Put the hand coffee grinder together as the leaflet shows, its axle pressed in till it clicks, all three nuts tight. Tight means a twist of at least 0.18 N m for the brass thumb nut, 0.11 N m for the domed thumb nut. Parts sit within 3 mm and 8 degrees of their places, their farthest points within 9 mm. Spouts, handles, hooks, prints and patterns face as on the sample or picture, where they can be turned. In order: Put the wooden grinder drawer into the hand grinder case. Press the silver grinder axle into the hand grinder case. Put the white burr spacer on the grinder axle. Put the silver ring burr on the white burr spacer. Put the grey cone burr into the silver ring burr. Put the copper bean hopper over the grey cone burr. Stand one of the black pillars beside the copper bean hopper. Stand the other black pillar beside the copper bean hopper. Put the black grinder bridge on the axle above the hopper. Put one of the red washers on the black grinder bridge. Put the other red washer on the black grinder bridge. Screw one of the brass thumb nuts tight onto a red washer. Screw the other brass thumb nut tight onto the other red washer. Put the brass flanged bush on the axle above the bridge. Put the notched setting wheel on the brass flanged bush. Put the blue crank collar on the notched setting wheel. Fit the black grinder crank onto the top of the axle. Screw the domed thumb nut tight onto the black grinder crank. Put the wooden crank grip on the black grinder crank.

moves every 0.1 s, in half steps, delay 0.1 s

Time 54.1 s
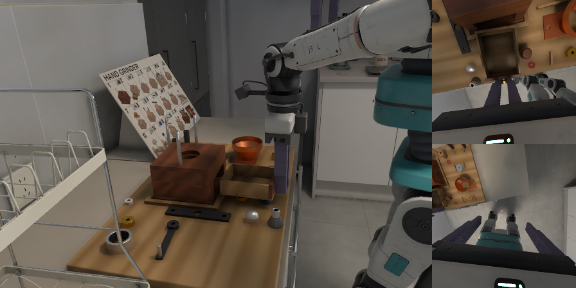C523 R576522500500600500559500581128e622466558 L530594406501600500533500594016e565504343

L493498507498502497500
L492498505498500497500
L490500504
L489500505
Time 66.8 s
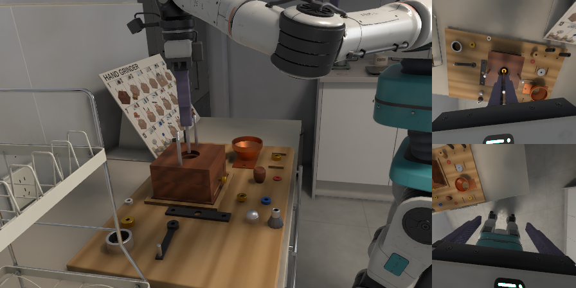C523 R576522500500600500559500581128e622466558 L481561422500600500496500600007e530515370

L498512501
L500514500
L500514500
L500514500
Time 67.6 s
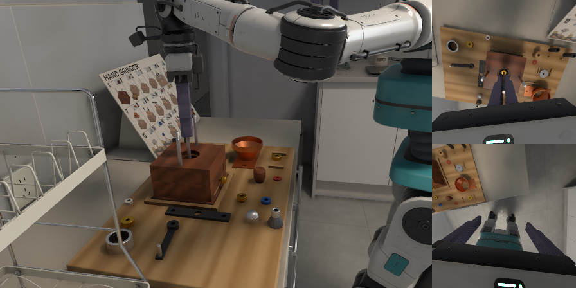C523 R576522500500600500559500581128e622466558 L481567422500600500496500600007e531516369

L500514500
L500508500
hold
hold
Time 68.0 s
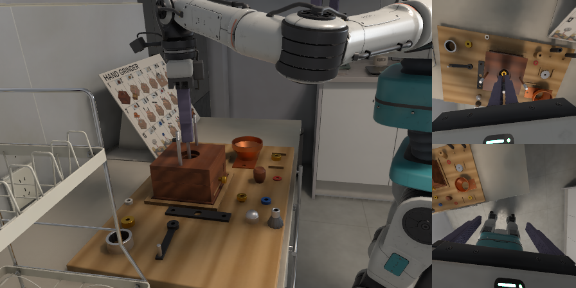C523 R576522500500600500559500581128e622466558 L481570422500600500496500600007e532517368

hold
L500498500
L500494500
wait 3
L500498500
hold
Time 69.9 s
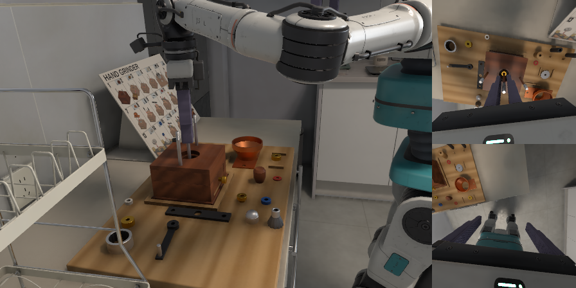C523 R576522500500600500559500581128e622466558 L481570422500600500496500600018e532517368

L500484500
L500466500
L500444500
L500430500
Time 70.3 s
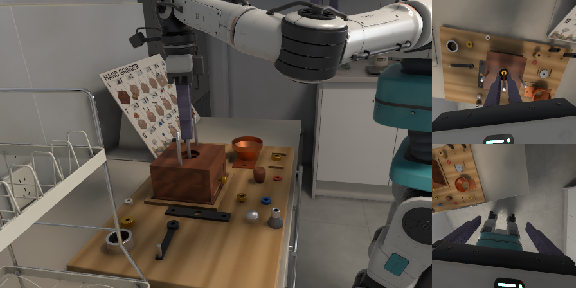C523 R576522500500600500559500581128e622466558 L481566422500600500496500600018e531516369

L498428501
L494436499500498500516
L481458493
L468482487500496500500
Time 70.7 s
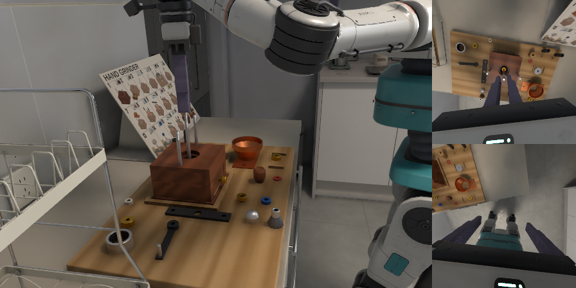C523 R576522500500600500559500581128e622466558 L481551422500600500495500600018e529514372

L457508484500494500500
L451530481
L448554481498496501500
L445570480498494501500e495508508
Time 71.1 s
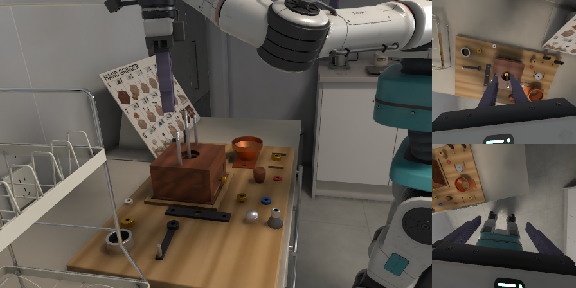C523 R576522500500600500559500581128e622466558 L472551419500600501492499600034e526513376

L443580477500492500500
L441582478501492502500
L442584479499494503500
L445584480499494503500
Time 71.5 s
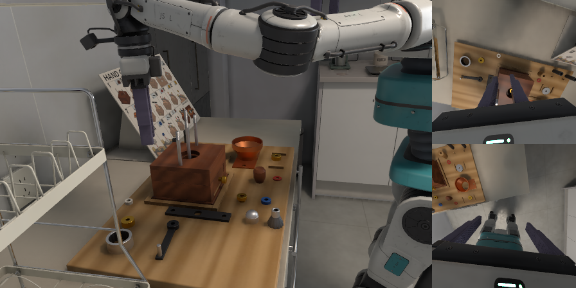C523 R576522500500600500559500581128e622466558 L460568414501600500487500599034e524516380

L451584481
L459576483499496503500
L470558490
L481538496501498502500
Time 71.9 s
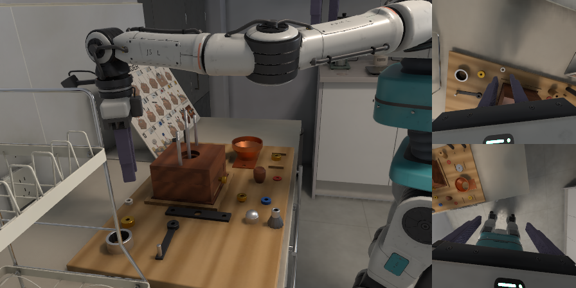C523 R576522500500600500559500581128e622466558 L449586410501600500484500599034e521521388

L492520498
L497510499
hold
hold
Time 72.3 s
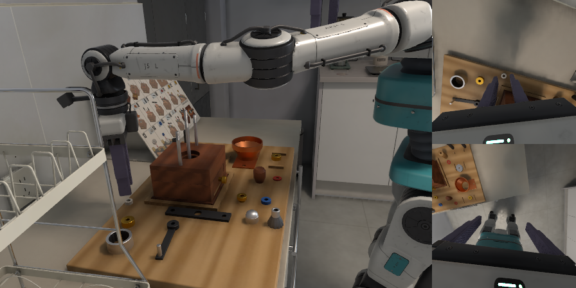C523 R576522500500600500559500581128e622466558 L447592409500600501483499599034e520523391

L500502500
L500510500498500501500
L500520500
L500526500
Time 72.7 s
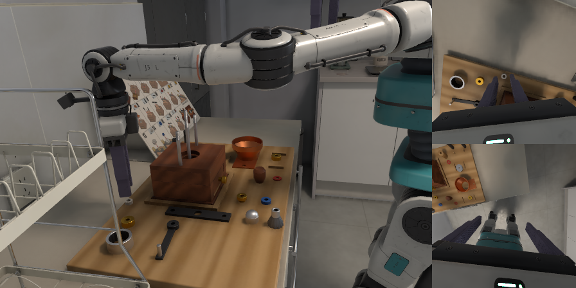C523 R576522500500600500559500581128e622466558 L447593409500600500483500598034e520524391

L500528500
L500522500
L500516500
hold
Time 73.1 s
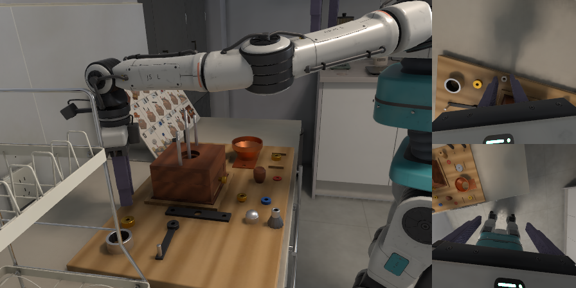C523 R576522500500600500559500581128e622466558 L447598409500600500483500598034e520526392

hold
L500500500500500500466
hold
hold
hold
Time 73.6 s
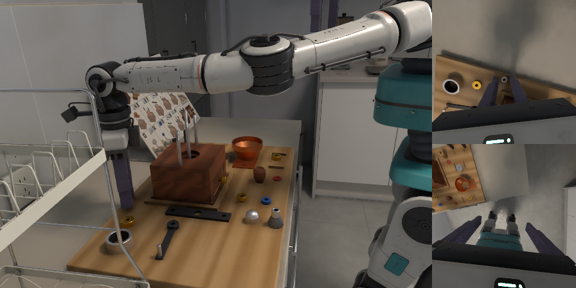C523 R576522500500600500559500581128e622466558 L447599409500600500483500598034e520526392

hold
hold
L501498502
L501486502
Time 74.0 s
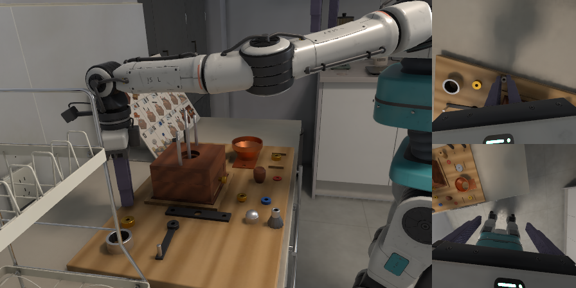C523 R576522500500600500559500581128e622466558 L447599409500600500483500598016e520526392

L503470501
L514446503
L524424508
L534410512e514466458
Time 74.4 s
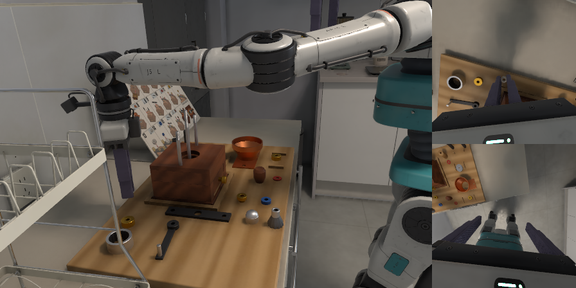C523 R576522500500600500559500581128e622466558 L448592409499600500483500599016e521524389

L542406514
L551408518
L556412522
L561416523
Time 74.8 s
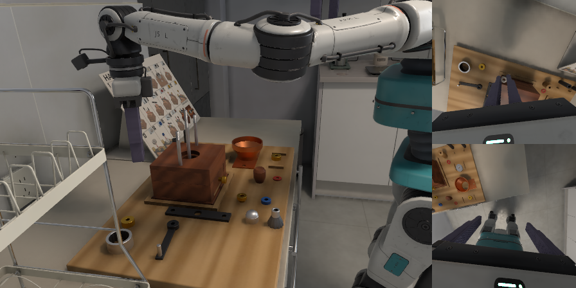C523 R576522500500600500559500581128e622466558 L457572412499600500483500599016e524518380

L564418524
L568420526
L568426526
L565440525e510476489
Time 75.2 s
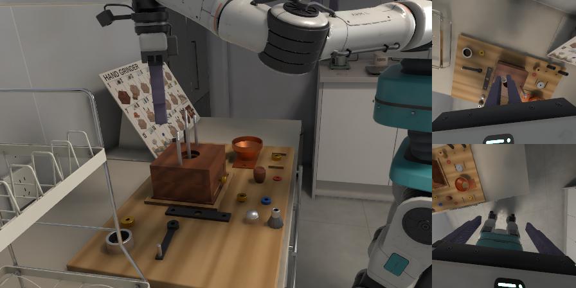C523 R576522500500600500559500581128e622466558 L471554418499600500483500598016e527514375

L556458522e510470486
L537480514e508480490
L520498509
L508506505
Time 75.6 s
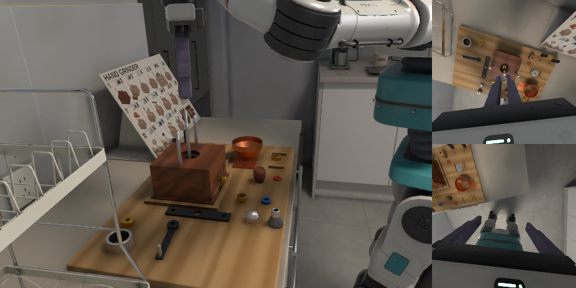C523 R576522500500600500559500581128e622466558 L483545422499600499483500598016e529509372

L501508502
hold
hold
hold
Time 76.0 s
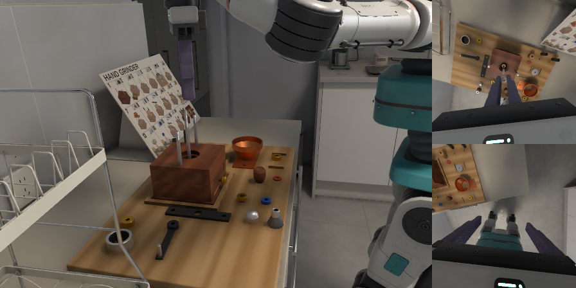C523 R576522500500600500559500581128e622466558 L484546422500600500483500599016e529509371

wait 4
L494504499
L490510499
L489512497
L489512497
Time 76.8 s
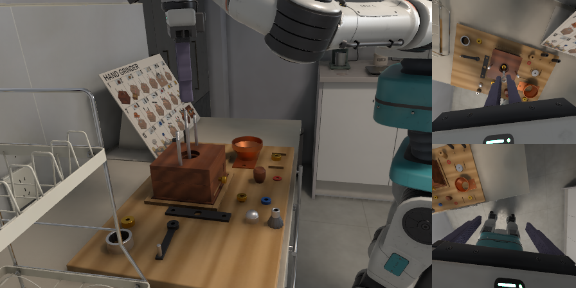C523 R576522500500600500559500581128e622466558 L482547422500600500483500598016e529510372

L493512500
L498512501
L500514500
L500516500
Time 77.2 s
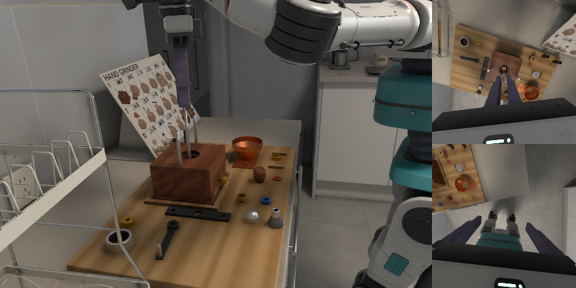C523 R576522500500600500559500581128e622466558 L481549422500600500483500599016e529510372

L500520500
L500526500
L500536500
L500542500
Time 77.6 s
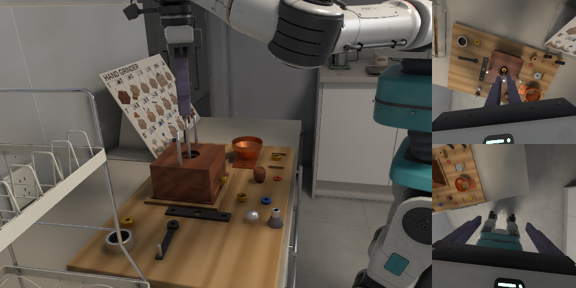C523 R576522500500600500559500581128e622466558 L481555422500600500483500599016e530511371

L500534500
L500520500
L500508500
hold
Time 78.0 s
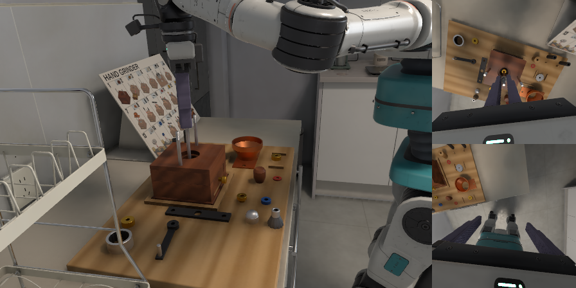C523 R576522500500600500559500581128e622466558 L481561422500600500483500598016e531513369

L500500500
hold
L500502500
L500510500
L500520500
L500538500
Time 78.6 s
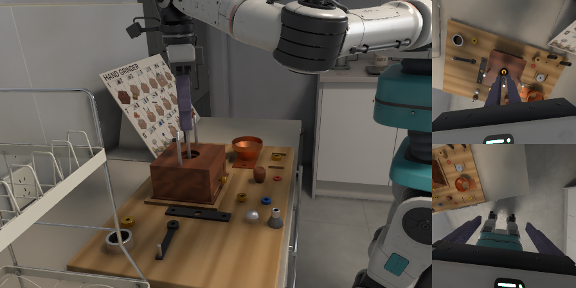C523 R576522500500600500559500581128e622466558 L481563422500600500483500599016e531513369

L499554498
L499556498
L500548500
L500534500
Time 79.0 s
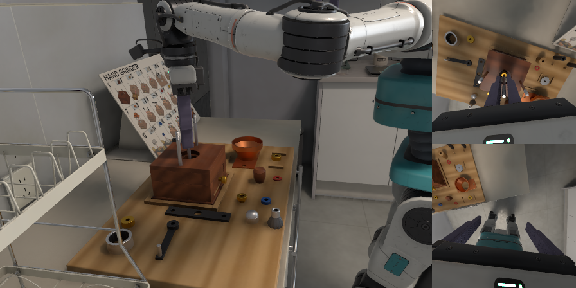C523 R576522500500600500559500581128e622466558 L481574422500600500483500598016e532515368

L500520500
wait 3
L500500500500500500511
hold
hold
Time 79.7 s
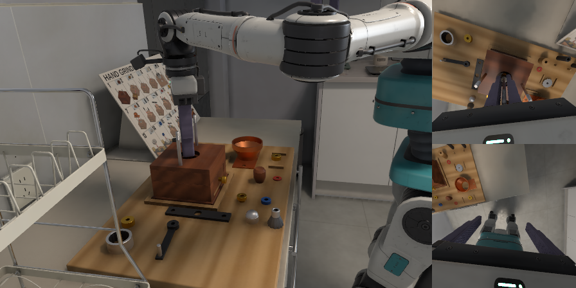C523 R576522500500600500559500581128e622466558 L481578422500600500483500599016e532516367

hold
hold
hold
L500494500
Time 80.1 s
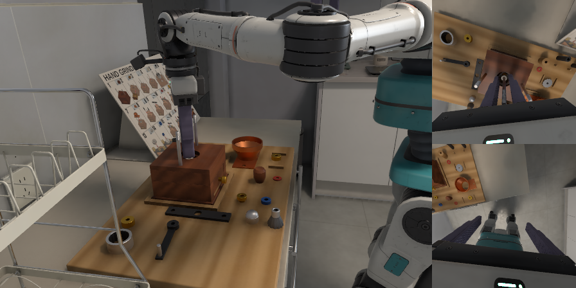C523 R576522500500600500559500581128e622466558 L481578422500600500483500598027e532516367

L500482500
L501462502
L501440502
L500424500
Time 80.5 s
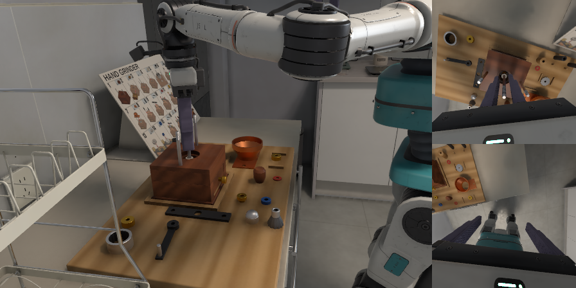C523 R576522500500600500559500581128e622466558 L481572422500600500483500599027e532515367

L500418500e491480513
L499422498e491480515
L498432497e491482515
L493452485499498498535
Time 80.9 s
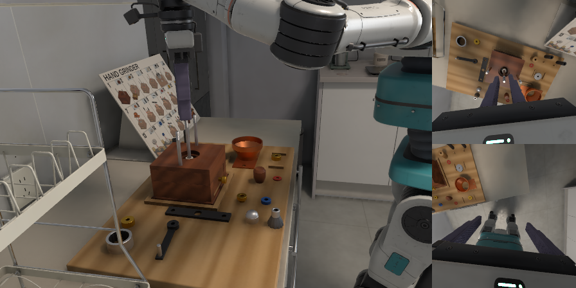C523 R576522500500600500559500581128e622466558 L481554422500600500483500598027e530512370

L484472470499496498500
L475496457500494500500
L469520446500492500500
L465540440500490500500
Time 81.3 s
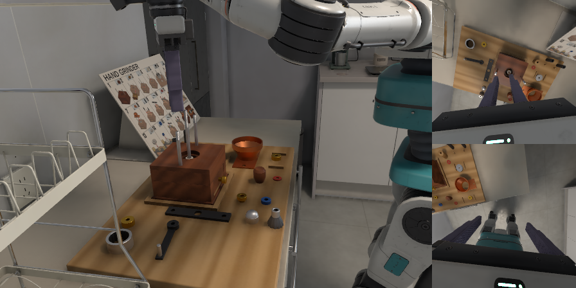C523 R576522500500600500559500581128e622466558 L477550414500600500479500598041e530510370

L460554436500490500500
L459562431498490501500
L459564431499488503500
L459564431499488503500
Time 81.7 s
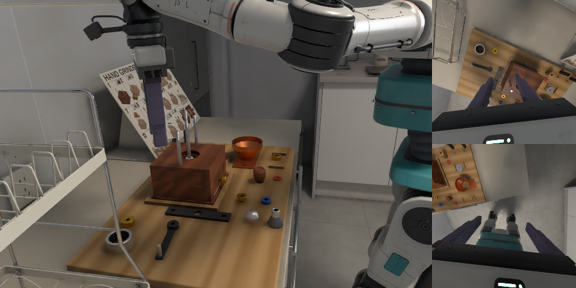C523 R576522500500600500559500581128e622466558 L468562400501600500472500596062e532512367

L459562431500490500500
L460562433500490500500
L460564433499490503500
L461560437499490503500
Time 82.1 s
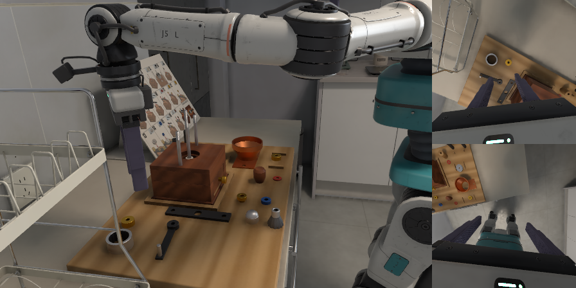C523 R576522500500600500559500581128e622466558 L459576385501600500464500593062e532515367

L465552444498492501500
L473542458498494501500
L481530474
L490518487499498503500
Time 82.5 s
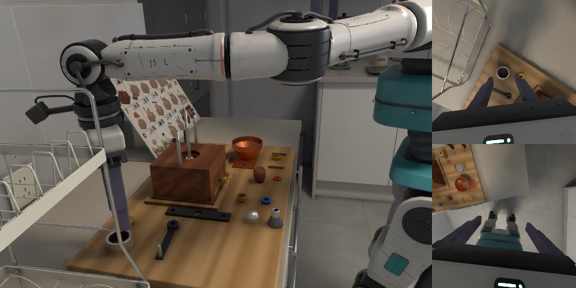C523 R576522500500600500559500581128e622466558 L453587373501600500458500591062e528518373

L495510496
L497506499
L498502501500500500500
hold
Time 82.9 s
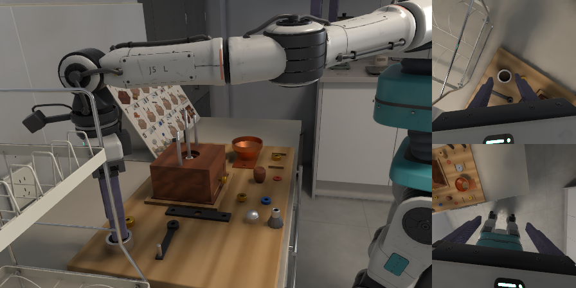C523 R576522500500600500559500581128e622466558 L452589372500600500458500591062e527519375

hold
L499510503
L499522503
L499530503
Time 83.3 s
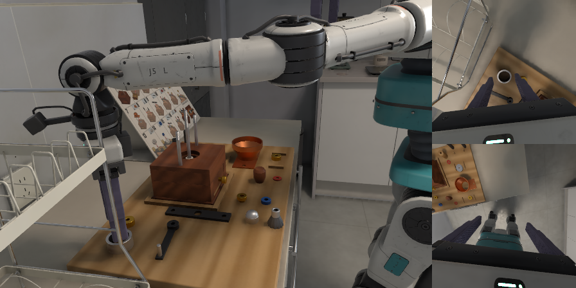C523 R576522500500600500559500581128e622466558 L452591373500600500458500591062e527519375

L498530501
L498524501
L500516500
hold
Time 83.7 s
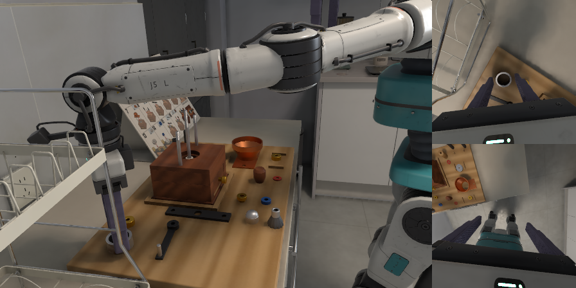C523 R576522500500600500559500581128e622466558 L452596373500600500458500591062e526522376

hold
L500500500500500500460
L502500499500500500460
L500500500500500500460
L500500500500500500460
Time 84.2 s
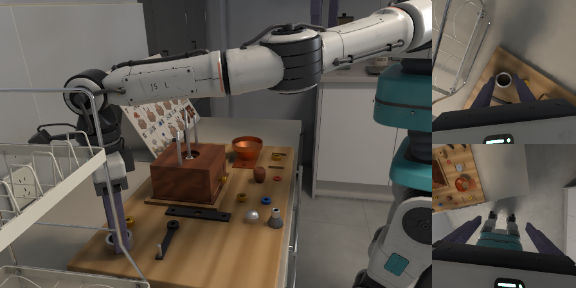C523 R576522500500600500559500581128e622466558 L452597373500600500458500591045e527522376

L500500500500500500490
L500500500500500500490e502492499
L500498500500500500490
L501488502
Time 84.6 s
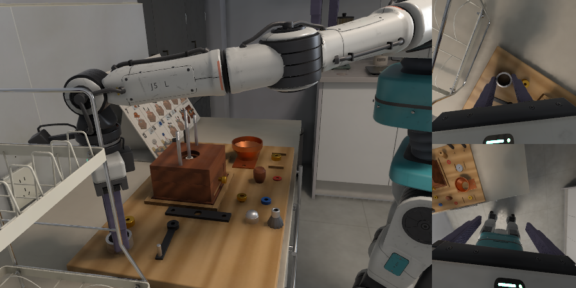C523 R576522500500600500559500581128e622466558 L452597373500600500458500591044e526521376

L504476507
L512458519
L521442534
L529430546
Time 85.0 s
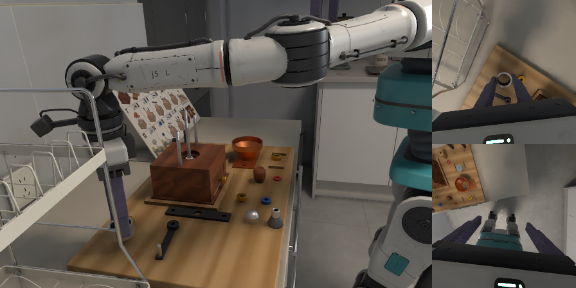C523 R576522500500600500559500581128e622466558 L453590376500600500458500591044e528519373

L533424553
L535422556
L533422557
L533422557
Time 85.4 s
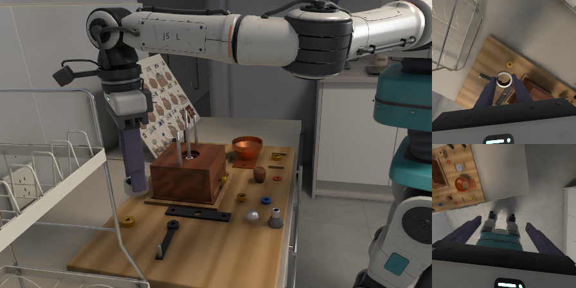C523 R576522500500600500559500581128e622466558 L461573388499600499458500591044e532515367

L533422557
L534422559
L535426560
L540436567
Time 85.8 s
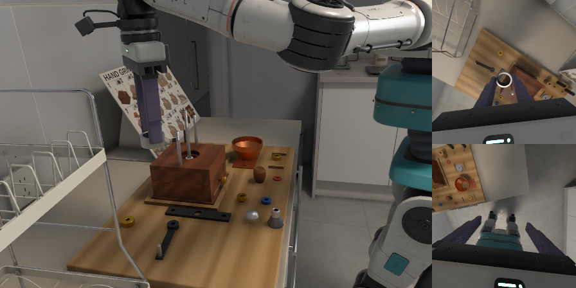C523 R576522500500600500559500581128e622466558 L468556400499600500458500591044e532512367

Re502500499 L543446572e489484516
L543466572
L542486568
L533508553
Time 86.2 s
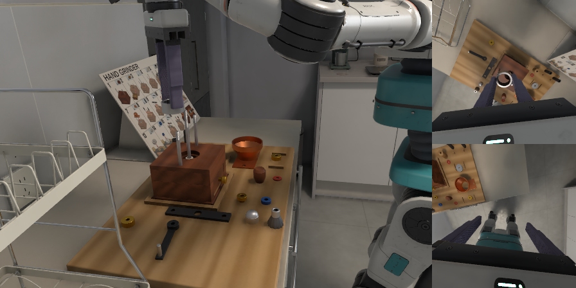C523 R576522500500600500559500581128e622466558 L477547415499600499458500591044e530510371

L520528535
L509554518
L503572505
L500578500
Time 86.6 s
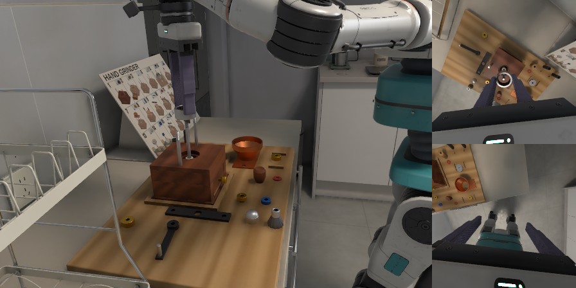C523 R576522500500600500559500581128e622466558 L481555422500600499458501591044e529511371

L499576498
L500564500
L500544500
L500524500
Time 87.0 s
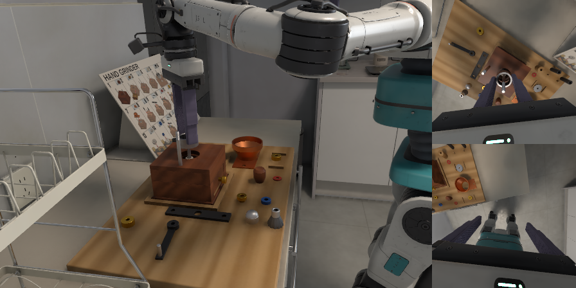C523 R576522500500600500559500581128e622466558 L481570422500600500458500591044e531515368

L500512500
hold
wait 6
L502502499
L501504497
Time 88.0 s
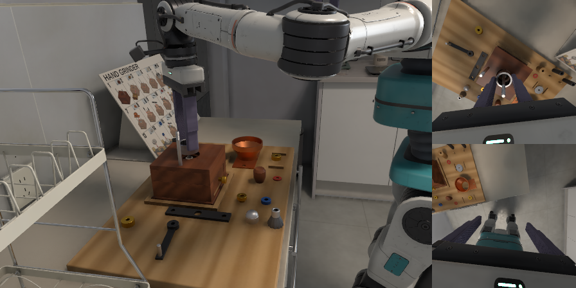C523 R576522500500600500559500581128e622466558 L481573422500600500458500591044e532515368

L501508497
L500510500
L500512500
L500514500
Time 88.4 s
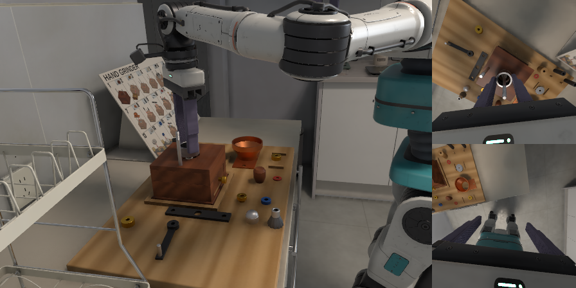C523 R576522500500600500559500581128e622466558 L481574422500600500458500591044e532516367

L500514500
L500510500
L500506500
hold
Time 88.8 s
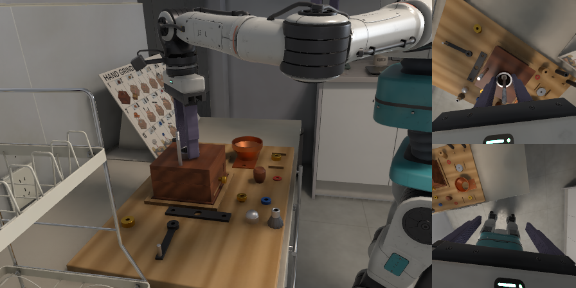C523 R576522500500600500559500581128e622466558 L481577422500600500458500591044e532516367

hold
L500502500500500500510
hold
hold
hold
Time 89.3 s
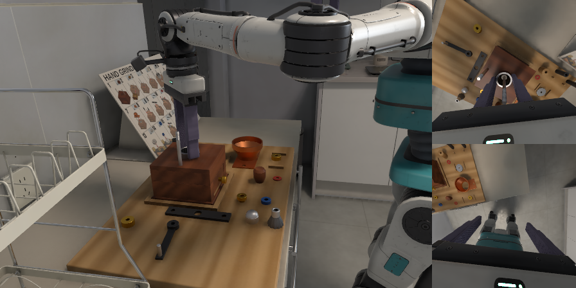C523 R576522500500600500559500581128e622466558 L481577422500600500458500591052e532516367

L500498500
L500486500
L500472500
L500448500
